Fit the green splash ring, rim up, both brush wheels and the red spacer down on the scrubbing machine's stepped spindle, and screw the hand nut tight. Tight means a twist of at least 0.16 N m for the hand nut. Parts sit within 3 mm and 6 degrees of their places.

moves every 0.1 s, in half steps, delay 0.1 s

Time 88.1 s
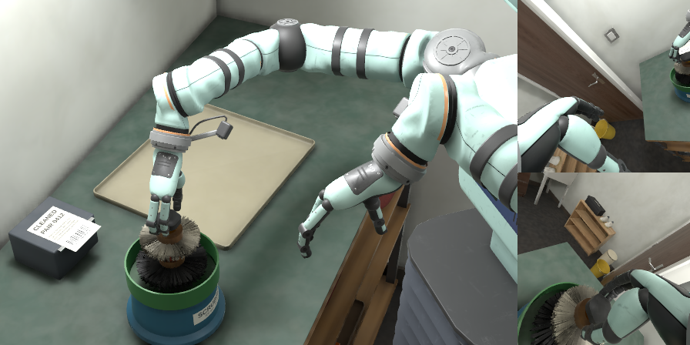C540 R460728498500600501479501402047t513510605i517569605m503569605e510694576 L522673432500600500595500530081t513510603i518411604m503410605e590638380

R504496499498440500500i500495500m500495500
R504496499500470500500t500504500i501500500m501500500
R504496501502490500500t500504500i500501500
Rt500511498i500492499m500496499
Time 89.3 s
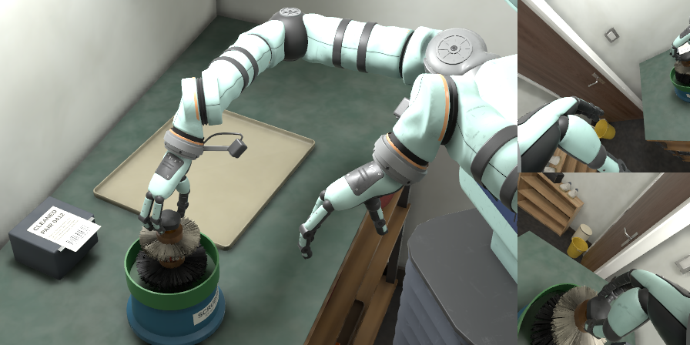C540 R460728497501600501425501433034t513517604i518563605m503564605e511690579 L522673432500600500595500530081t513510603i518411604m503410605e590638380

R500498502500608502500t502529490
R500498502500608502500t502528491i500481495m500489497
R500498502502608502500t501527491i499482495
R501498504502608500500t501526491
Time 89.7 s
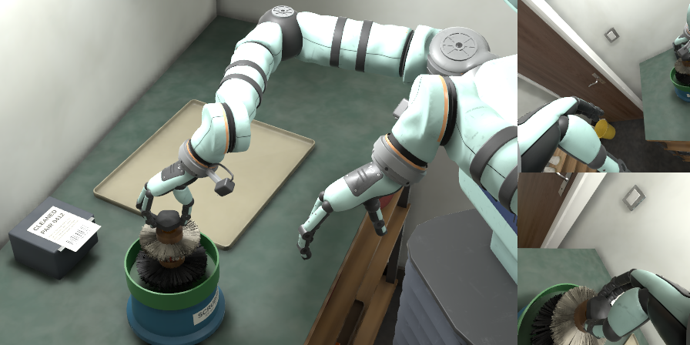C540 R460728497500600500400500510034t514517604i519563605m503564605e507684569 L522674432500600500595500530081t513510603i518411604m503410605e590638380

R501498504502600500500t501526492i499483496
R501496504502584502500m501490498
R503496506500560502500t500515497i500491498m501495499
R503496506500528500500t500502500i499499500m500499500
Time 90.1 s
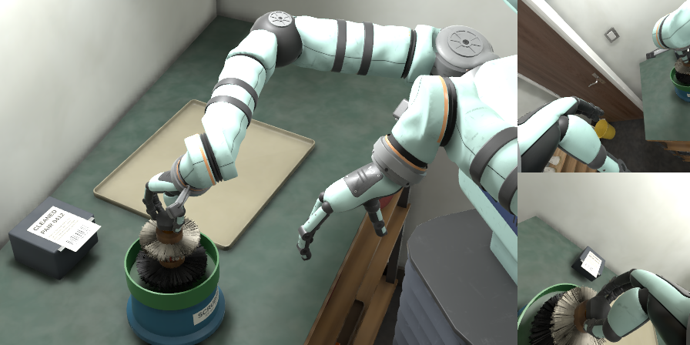C540 R459728497500600500430500571034t514517604i519563605m503564605e504676551 L522674431500600500595500530081t513510603i518411604m503410605e590638380

R503498504500504500500t500499500i499501500m499501500
R505498503500496500500t500499500i499502500m499502500
R505498503500482500500t500499500i500502500m500502500
R502498502500458500500t500499500i500502500m500503500
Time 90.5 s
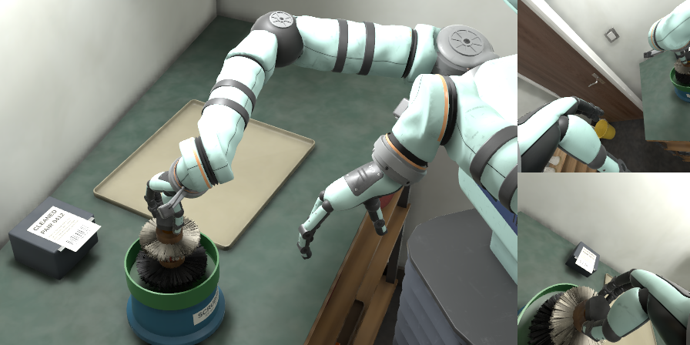C540 R459728497500600500433500574039t515514605i518565605m503566605e505674548 L522673432500600500595500530081t513510603i518411604m503410605e590638380

R502498500500432500500t499494499i500505500m500505500e501542561
R504498501500410498500t499495500m500503500
R505498503498398498500t499497500i500502500m501501500
R505498503498394500500t499500500
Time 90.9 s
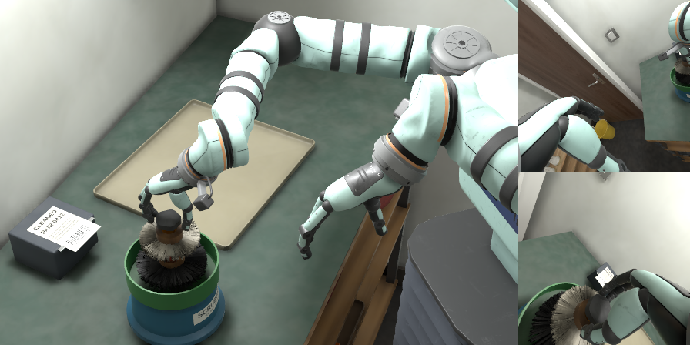C540 R460728497501600501404501526048t514509604i518570605m503570605e505681560 L522673432500600500595500530081t513510603i518411604m503410605e590638380

R504496501498392500500i500499500
R502496502498392500500
R502496502498394500500
R502496502496394501500
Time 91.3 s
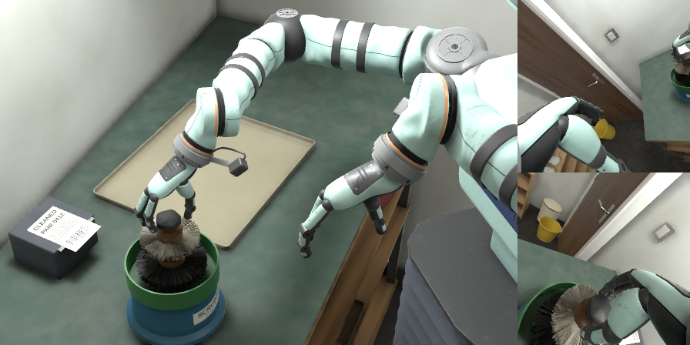C540 R460728498501600502415502447048t513509604i518569605m504569605e510689576 L522673432500600500595500530081t513510603i518411604m503410605e590638380

R500496502496394499500
R500496502498394498500
R502496502498400500500t500505500i500495500m500495500
R502496500498416500500
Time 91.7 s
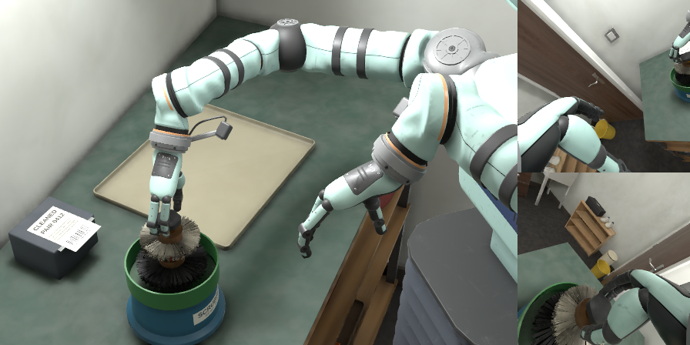C540 R460728498500600501479501402047t513509604i518569605m504569605e510695576 L522673432500600500595500530081t513510603i518411604m503410605e590638380

R504496497498442498500t500505500i500495500m500495500
R504496499500470498500t500504500i500501500m500501500
Rt499500500
Rt500511498i500492499m500495499
